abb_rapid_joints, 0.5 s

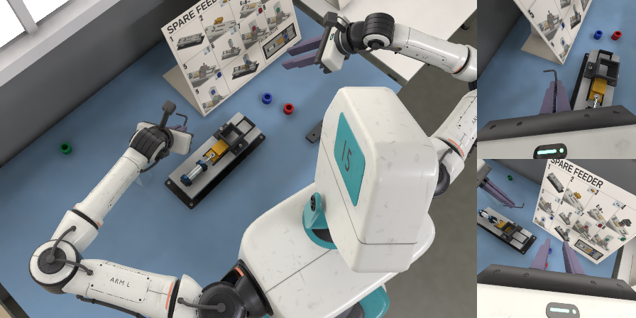R joints 95 76 -78 122 -88 63 9, 489 -238 220, 53 39 -75, 62 -78 3, 32. L joints 91 48 -97 111 -101 49 20, 516 82 85, 36 -45 -82, -75 -66 4, 5. Torso joints 306. Base. Camera 0 277 1197, 30 -24 -92, -53 -85 4
T_ROB_R: MoveAbsJ [95.3,76.4,-78.3,122.3,-87.7,63.2,8.9], vmax, fine, tool0;
T_ROB_R: g_MoveTo 32.3;
T_ROB_L: MoveAbsJ [90.9,47.6,-97.3,111.2,-101.0,49.4,19.9], vmax, fine, tool0;
T_ROB_L: g_MoveTo 4.6;
Set_torso [305.5];
Set_base [0.0,0.0,0.0];

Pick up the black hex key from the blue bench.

T_ROB_R: MoveAbsJ [93.4,77.8,-76.5,124.4,-83.4,58.6,-12.3], vmax, fine, tool0;
T_ROB_R: g_MoveTo 28.3;
T_ROB_L: MoveAbsJ [84.0,49.0,-88.9,104.2,-73.7,45.6,-15.0], vmax, fine, tool0;
T_ROB_L: g_MoveTo 0.0;
Set_base [-0.1,0.0,0.0];
